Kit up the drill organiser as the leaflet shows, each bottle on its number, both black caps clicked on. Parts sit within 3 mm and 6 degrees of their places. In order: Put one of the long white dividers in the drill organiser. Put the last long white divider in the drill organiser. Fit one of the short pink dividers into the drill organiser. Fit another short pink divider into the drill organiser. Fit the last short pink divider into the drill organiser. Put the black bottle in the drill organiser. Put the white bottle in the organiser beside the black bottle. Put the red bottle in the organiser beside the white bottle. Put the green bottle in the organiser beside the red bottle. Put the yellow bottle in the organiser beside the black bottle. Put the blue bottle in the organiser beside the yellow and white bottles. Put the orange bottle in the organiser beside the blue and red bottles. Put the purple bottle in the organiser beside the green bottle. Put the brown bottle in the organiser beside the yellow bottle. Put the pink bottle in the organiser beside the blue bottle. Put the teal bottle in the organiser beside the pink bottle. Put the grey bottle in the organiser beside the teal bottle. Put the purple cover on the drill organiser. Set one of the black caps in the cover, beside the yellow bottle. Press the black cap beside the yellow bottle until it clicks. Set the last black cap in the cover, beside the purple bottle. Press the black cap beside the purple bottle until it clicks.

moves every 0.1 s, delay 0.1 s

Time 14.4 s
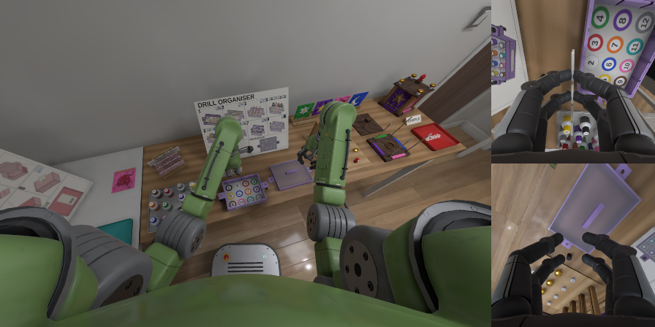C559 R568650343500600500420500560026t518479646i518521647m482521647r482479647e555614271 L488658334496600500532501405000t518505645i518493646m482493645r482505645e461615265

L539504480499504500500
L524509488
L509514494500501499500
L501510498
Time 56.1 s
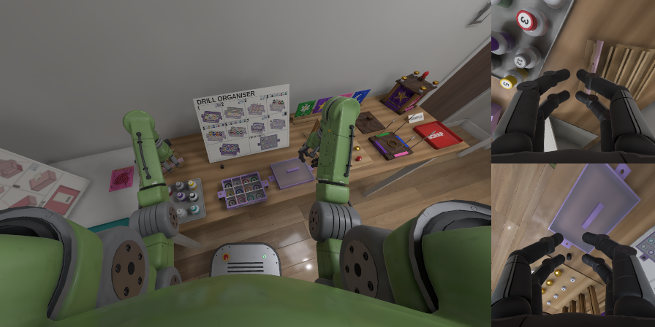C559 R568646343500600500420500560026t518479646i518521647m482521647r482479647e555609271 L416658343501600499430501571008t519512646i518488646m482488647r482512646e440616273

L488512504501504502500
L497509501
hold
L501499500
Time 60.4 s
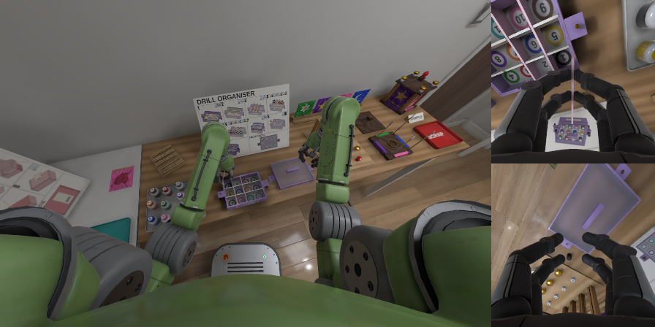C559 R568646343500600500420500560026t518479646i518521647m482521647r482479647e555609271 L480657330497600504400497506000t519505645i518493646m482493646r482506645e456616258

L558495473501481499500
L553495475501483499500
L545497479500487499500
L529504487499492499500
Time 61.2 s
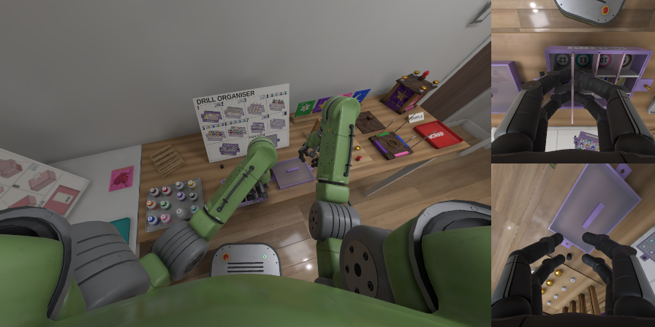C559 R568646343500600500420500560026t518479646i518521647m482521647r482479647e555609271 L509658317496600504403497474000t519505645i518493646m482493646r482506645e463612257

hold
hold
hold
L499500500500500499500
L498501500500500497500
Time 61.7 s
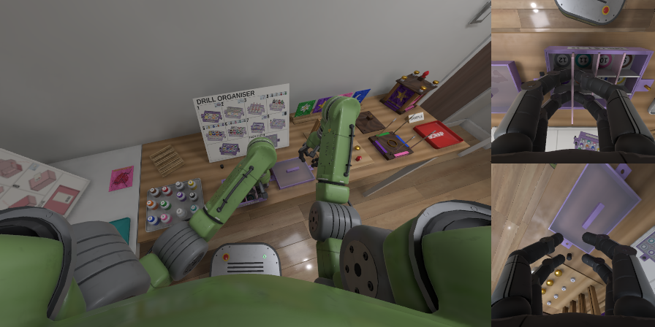C559 R568646343500600500420500560026t518479646i518521647m482521647r482479647e555609271 L509659317497600504403498474000t519505645i518493646m482493646r482506645e463612257

L498502499e497507498
L499504498
L500504499
L500502498
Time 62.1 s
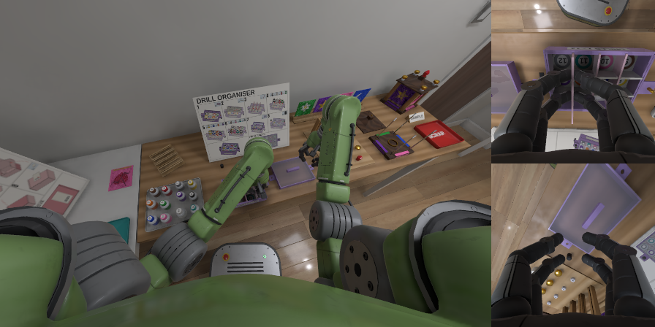C559 R568645343500600500420500560026t518479646i518521647m482521647r482479647e555608271 L509659317499600504403500474000t519505645i518493646m482493646r482506645e462614256

L500502498499501499500
L499504499498501499500
L499505500498500499500
L499505500498499499500
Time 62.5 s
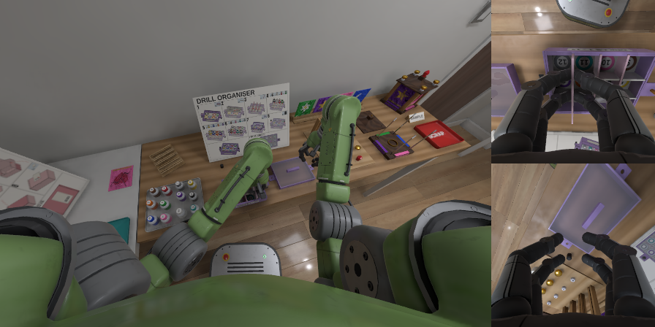C559 R568645343500600500420500560026t518479646i518521647m482521647r482479647e555608271 L509661317500600502403501475000t519505645i518493646m482493646r482506645e462614256

L499505500498500500500
L499505500
L500505500
L500505499
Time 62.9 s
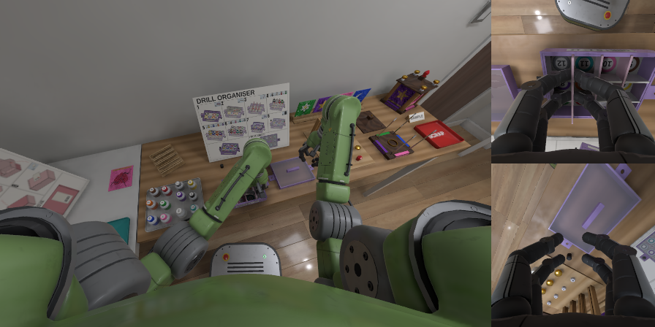C559 R568645343500600500420500560026t518479646i518521647m482521647r482479647e555608271 L509663317500600500403500475000t519505645i518493646m482493646r482506645e462615257

L499505499
L499505499
L499505499
L500504499
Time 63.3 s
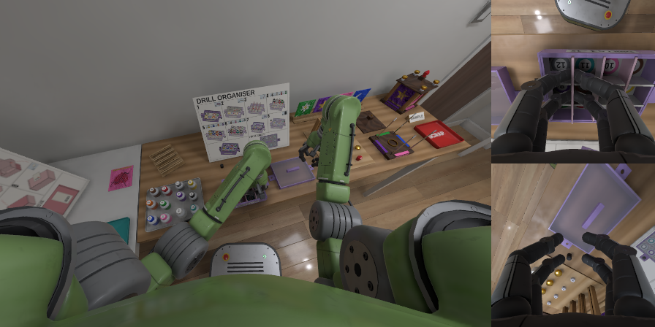C559 R568645343500600500420500560026t518479646i518521647m482521647r482479647e555608271 L509666317500600500403500475000t519505645i518493646m482493646r482506645e462616257

L500503499
hold
L499500499
hold
hold
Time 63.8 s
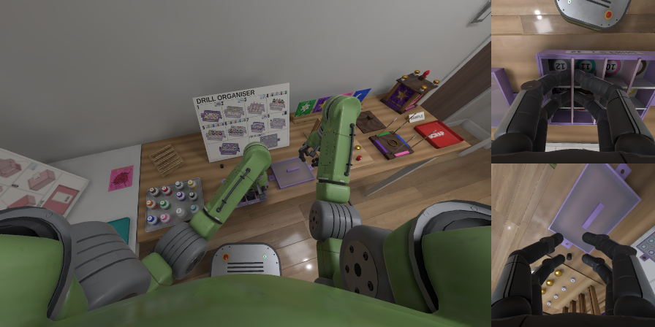C559 R568645343500600500420500560026t518479646i518521647m482521647r482479647e555608271 L509667317500600500403500475000t519505645i518493646m482493646r482506645e462617257

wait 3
L499500499
hold
hold
L499499499t500484491i500525485m500525485r500477487
Lt500497498i500505498m500505498r500496498
Lt500501500i500499500m500499500r500501500
L499499499t500501500i500499500m500499500r500501500
Lt500501500i500499500m500499500r500501500
Lt500502500i500499500m500499500r500502500
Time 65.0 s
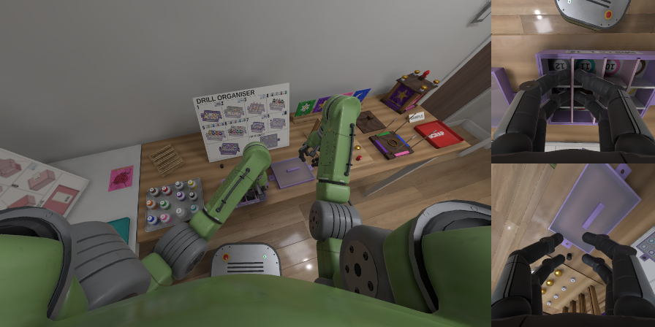C559 R568645343500600500420500560026t518479646i518521647m482521647r482479647e555608271 L509667317500600500403500475002t519508646i518490646m482491646r482508646e462617257

Lt500506500i500496500m500496500r500505500
Li500495500m500495500
Lr500504501
R503499498500501500500 L500497499t500504501i500496500m500496500r500505501
R511500495500503500500 L500490499t500509500i500492500m500492500r500509500
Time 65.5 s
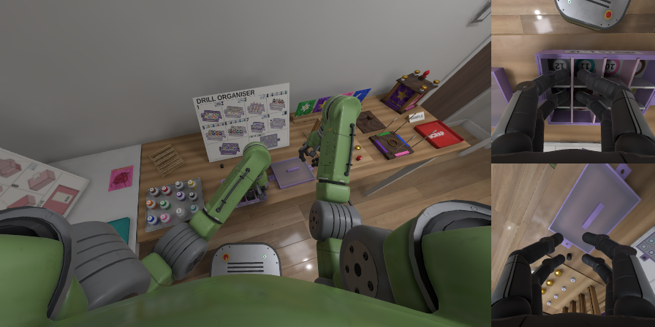C559 R568645343500600500420500560026t518479646i518521647m482521647r482479647e555608271 L509667317500600500403500475011t519513646i518486646m482486646r482513646e462617257

R520500491500506500500 L498483501500499499500t500508500r500508500
R529500487500509500500 L494476504500497500500r500506500
R537500483500512500500 L487472511500494500500
R543500481500515500500 L477473522500490500500
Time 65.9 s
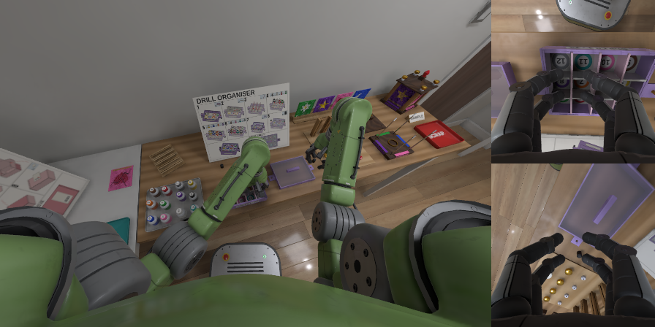C559 R576645340500600500425500567026t518479646i518521647m482521647r482479647e557609270 L508660318501600500404501473027t519521646i518479646m482479646r482521646e462613258

R546500481500516500500 L469476529500488501500
R544500482500515500500 L467479530500488501500
R538500484500512499500 L470483527500489501500
R530500487499509499500 L476487521500491501500
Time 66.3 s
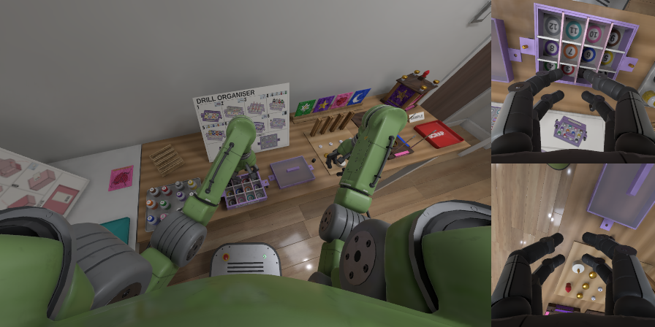C559 R595645332499600501442499582026t518479646i518521647m482521647r482479647e562609268 L496650329500600500409500458028t519522646i518478646m482479647r482522646e462609264

R521500490500506499500 L483490514501494500500
R510499494500503499500 L491495506
L497498501
hold
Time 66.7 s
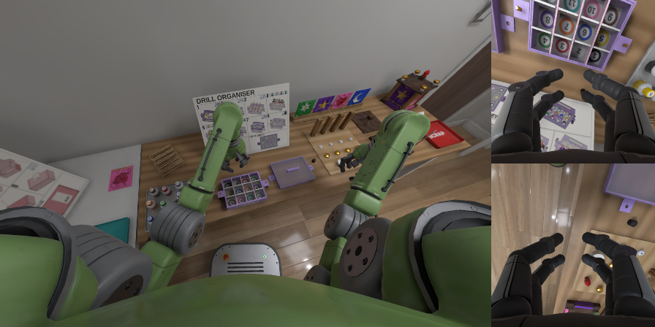C559 R605646328499600500450499587026t518479646i518521647m482521647r482479647e565610268 L489646336501600500414500450028t519522646i518478646m482479647r482522646e461607268

hold
L499500499
hold
R499499500
hold
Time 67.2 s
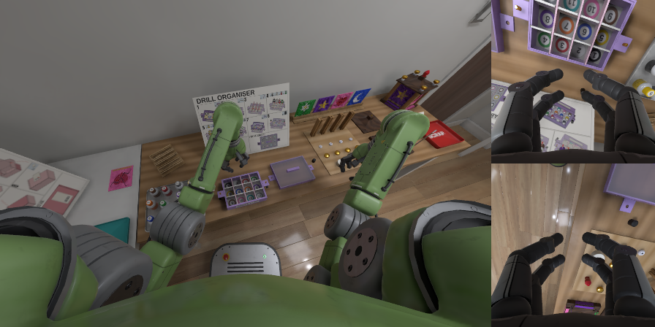C559 R605646328500600500450500587026t518479646i518521647m482521647r482479647e565609268 L489646336500600500413500450028t519522646i518478646m482479647r482522646e461607268

R498499499
hold
hold
hold
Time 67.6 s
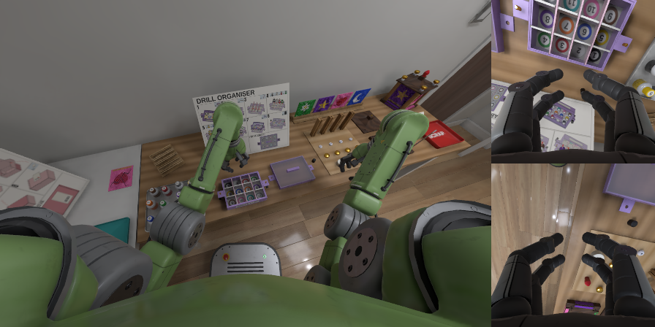C559 R605646328500600500450500587026t518479646i518521647m482521647r482479647e565609268 L489646336500600500413500450028t519522646i518478646m482479647r482522646e461607268

B499496502
B498488506
B496477511
B494467516
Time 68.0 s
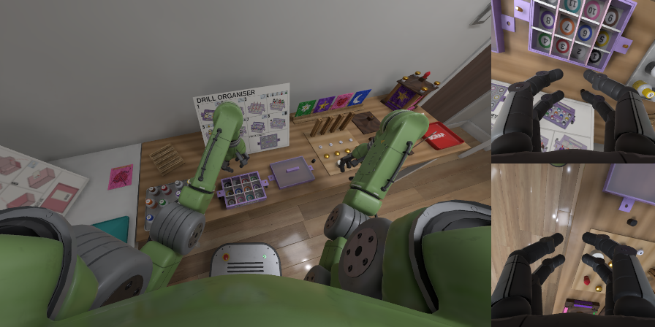C559 R606645328500600500450500587026t518479646i518521647m482521647r482479647e566609267 L490646336501600500413501450028t519522646i518478646m482479647r482522646e462607268

L505499498500500501500 B492458520
B491451524
B490446526
B489442528
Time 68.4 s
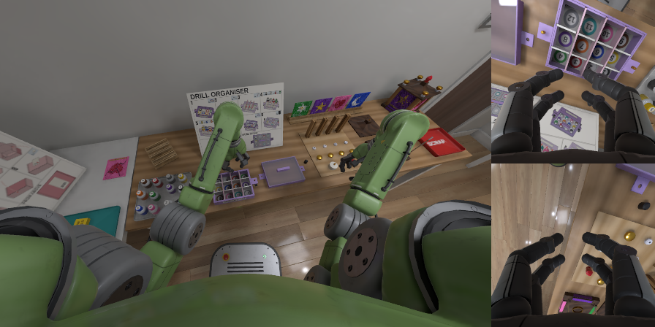C559 R605645328500600500450500587026t518479646i518521647m482521647r482479647e563609268 L489645336500600500413500450028t519522646i518478646m482479647r482522646e459606269

B489440529
B489439530
B490442529
B490445527
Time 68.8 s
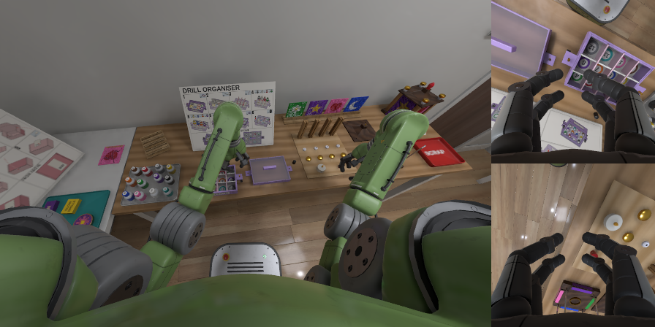C559 R605646328500600500450500587026t518479646i518521647m482521647r482479647e562609268 L489646336500600500413500450028t519522646i518478646m482479647r482522646e458607269

B491451524
B492458521
B494466517
B495475512
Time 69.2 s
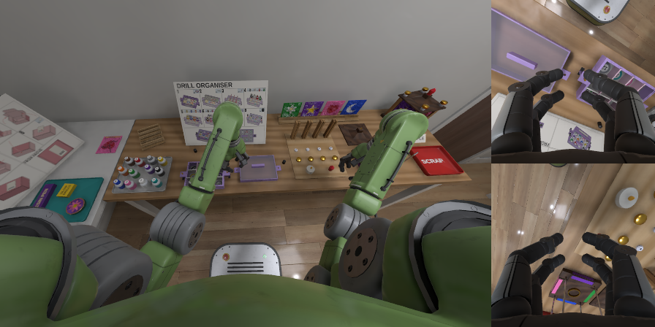C559 R604646328500600500450500587026t518479646i518521647m482521647r482479647e562609268 L488646336500600500413500450028t519522646i518478646m482479647r482522646e458607269

B497485507
R498498499
hold
hold
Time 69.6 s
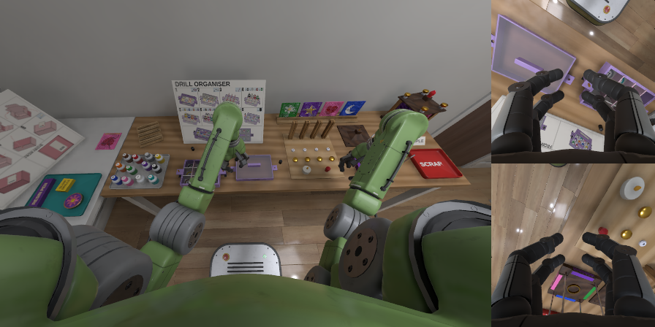C559 R604646328500600500450500587026t518479646i518521647m482521647r482479647e564609268 L488646336500600500413500450028t519522646i518478646m482479647r482522646e460607268

hold
hold
L490499500500501500500
Re500499500 L476500502500503500500e493509500
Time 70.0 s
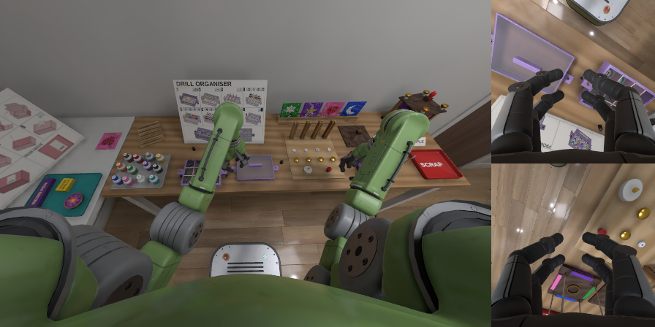C559 R605645328500600500450500587026t518479646i518521647m482521647r482479647e565609268 L489646336500600500413500450028t519522646i518478646m482478647r482522646e461607268

L462501504500505500500
L451501506500506500500
L444501507500508500500
L440502507500509501500
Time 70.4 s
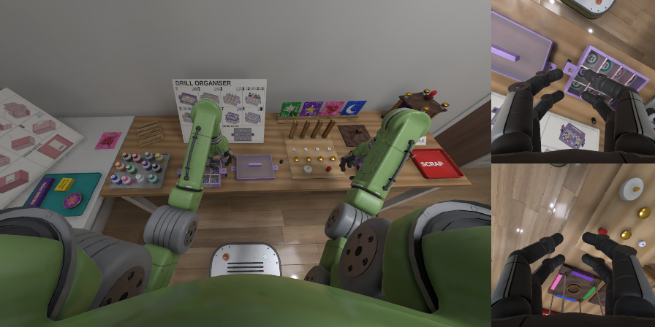C559 R605644328500600500450500587026t518479646i518521647m482521647r482479647e565608268 L471645339501600500410501457028t519522646i518478646m482478647r482522646e457608267

L439501508500510501500
L438501508500510501500
L438501508501510501500
L438501508501510501500e482500511
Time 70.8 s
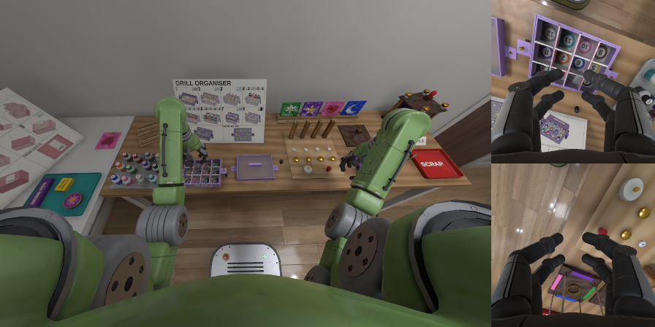C559 R605645328500600500450500587026t518479646i518521647m482521647r482479647e565608268 L445646342501600500404500471028t519522646i518478646m482478647r482522646e450610270

R499499499 L438501508500510501500e481496513
L438501508500510501500e479494515
L439502508501510501500e477494516
L441504508501509501500e477493516
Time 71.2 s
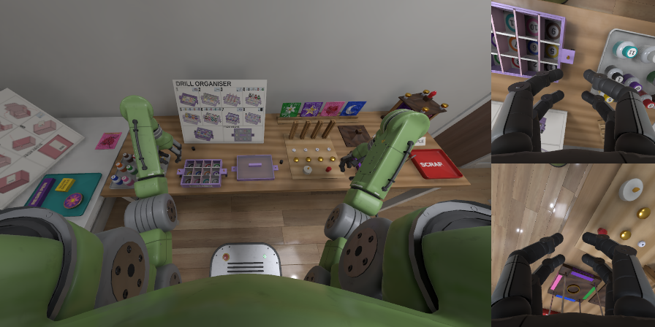C559 R605645328500600500450500587026t518479646i518521647m482521647r482479647e565609268 L419647346501600499401501485028t519522646i518478646m482478647r482522646e442610275

L449510507501508501500e478499514
L459516505501506502500
L476520503501504502500
L491518501
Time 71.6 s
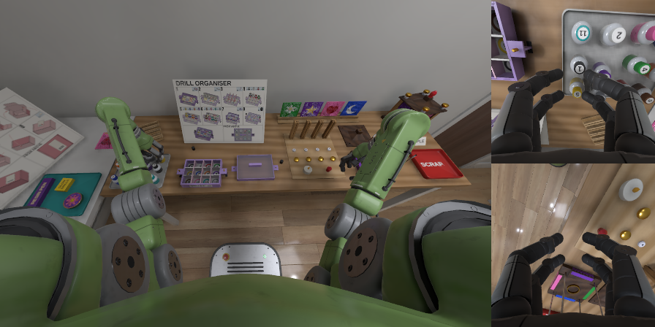C559 R605645328500600500450500587026t518479646i518521647m482521647r482479647e565608267 L399653348501600500400501496028t519522646i518478646m482478647r482522646e433608281

L499511500500501501500
hold
hold
L500500499
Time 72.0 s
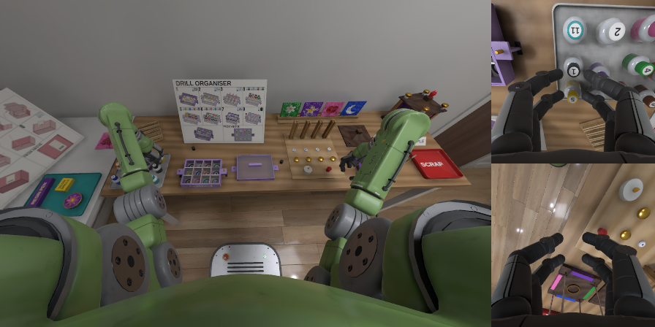C559 R605645328500600500450500587026t518479646i518521647m482521647r482479647e565608268 L397657349500600500400500497028t519522646i518478646m482478647r482522646e431612282

L500501499
L500505500501500500500
L500509500
L499510500
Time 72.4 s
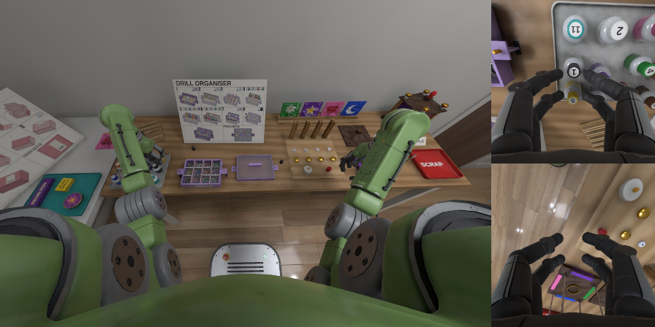C559 R605645328500600500450500587026t518479646i518521647m482521647r482479647e565608268 L398658349500600500400500497028t519522646i518478646m482478647r482522646e432612281

L500508500
L500505499
hold
hold
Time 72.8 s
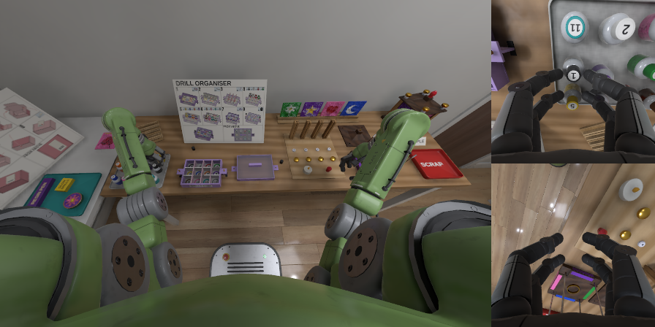C559 R605645328500600500450500587026t518479646i518521647m482521647r482479647e565608267 L397662349500600500400500497028t519522646i518478646m482478647r482522646e432614281

hold
Lt500496500i500505500m500505500r500495500
hold
Lm500505500r500495500
Lt500496500i500505500m500504500r500496500
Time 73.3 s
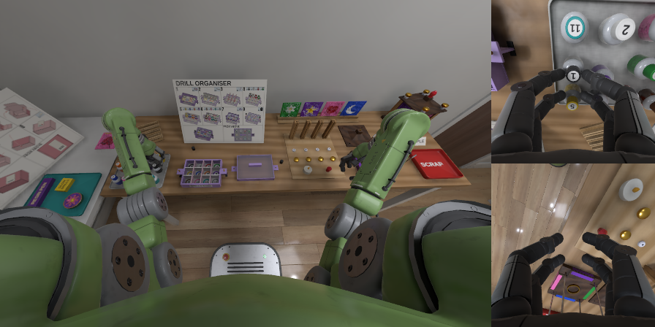C559 R605645328500600500450500587026t518479646i518521647m482521647r482479647e565608268 L397662349500600500400500497021t519518646i518482646m482482647r482518647e432615281

Lr500497500
Lt500496498i500508497m500508497r500492497
Lt500485493i500523489m500523489r500478489
Lt500476487i500535479m500533480r500467480
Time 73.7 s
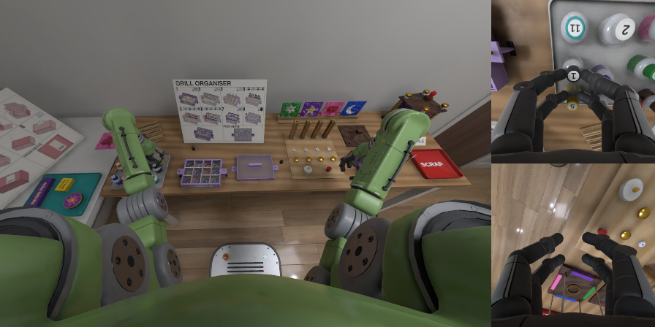C559 R605645328500600500450500587026t518479646i518521647m482521647r482479647e565608268 L397662349500600500400500497017t519517646i518484646m482488645r482512645e432614281

L500498499m500526484r500474484
L501493499t500476489i500534481r500476486
L503486499t500476489m500524486
L512482501500498500500t500476488i500535480m500525485r500475485
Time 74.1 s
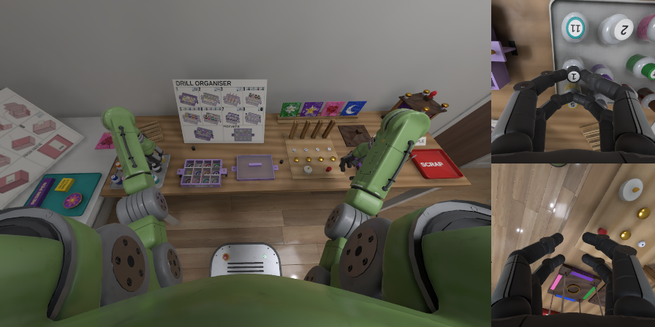C559 R605645328500600500450500587026t518479646i518521647m482521647r482479647e565608267 L398660349500600501400500497014t519515645i518485645m482495642r482505642e432614281

L524481502500495500500m500524485r500476485
L537481503499492500500t500478489i500533482m500522486r500478486
L547483505499491499500t500479490i500531484m500521488r500479488
L551486506500490499500t500480491i500530485m500520489r500480489
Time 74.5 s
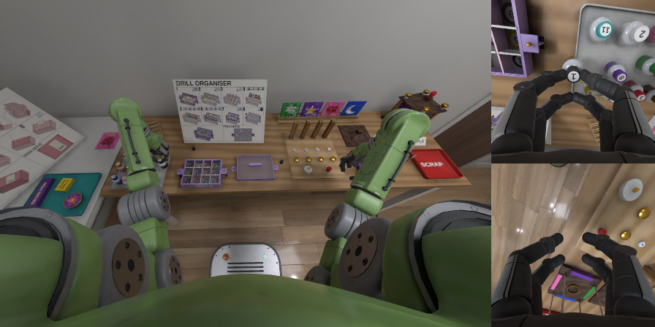C559 R605645328500600500450500587026t518479646i518521647m482521647r482479647e565608268 L410652350499600500401499489014t519515645i518485645m482495642r482505642e436609281

L551490505500490499500m500519489r500481489
L546495505500491499500t500481491i500529485
L537501504500493499500i500528486m500518490r500482490
L522508502t500482492i500527487m500517491r500483491
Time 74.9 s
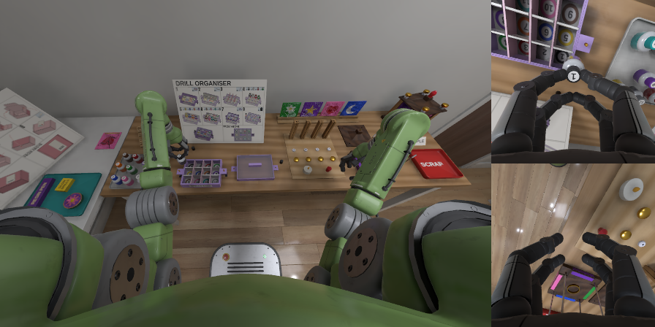C559 R605645328500600500450500587026t518479646i518521647m482521647r482479647e565608268 L430649353499600500403500475014t519515645i518485646m482495642r482505642e443605279

L509513500500498500500
L502509499
L500503499500500499500
Lt500483493i500526488m500516492r500484492
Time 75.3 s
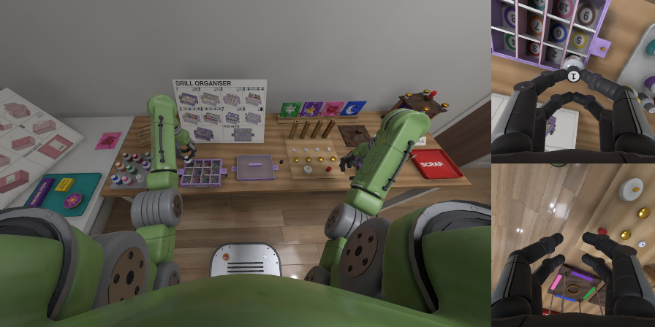C559 R605645328500600500450500587026t518479646i518521647m482521647r482479647e565608267 L434653353499600500404499472014t519515645i518485646m482495643r482505642e446607279

hold
Li500525488r500485492
L500500499t499483493i500524489m500515492
L500501498t499484493i500523490m500514493r500486493
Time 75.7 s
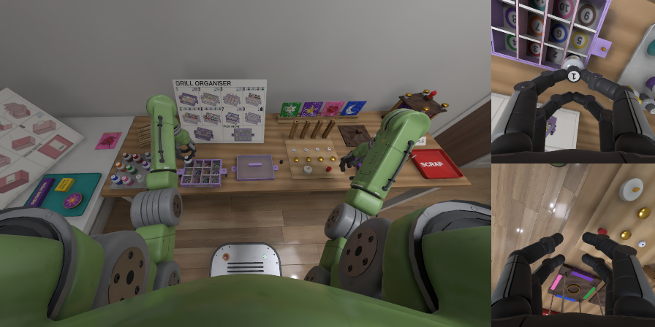C559 R605645328500600500450500587026t518479646i518521647m482521647r482479647e565608268 L434653354500600500404500473015t519516646i518485646m482495643r482505643e446607279

L500503498t500485493i500522490m500513493r500487493
L500504499t500486494i500521491m500512494r500488494
L500504499m500511494r500489494
L500504499i500520491
